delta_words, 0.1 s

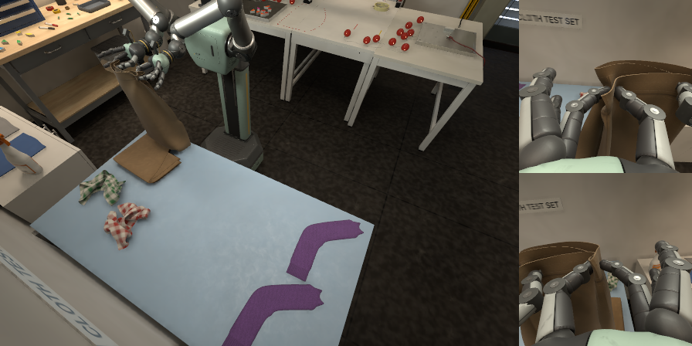R -609 563 997, -49 7 -87, -87 -1 49, 2, tips 0 -22 143, 23 78 145, 0 -2 143, -23 78 145. L -489 577 930, -48 7 -87, -87 1 49, 1, tips 0 20 144, 23 -77 145, 0 2 145, -23 -77 146. Base. Camera 1824, 0 80 60, 100 0 0

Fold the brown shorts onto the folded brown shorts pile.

R left 11 down 11 near 17 tipaway 0 close 2t500514495i500500500m500482489r500500500 L left 11 down 11 near 17 tipaway 0 close 1t500485495i500500500m500521487r500499499 B500500500
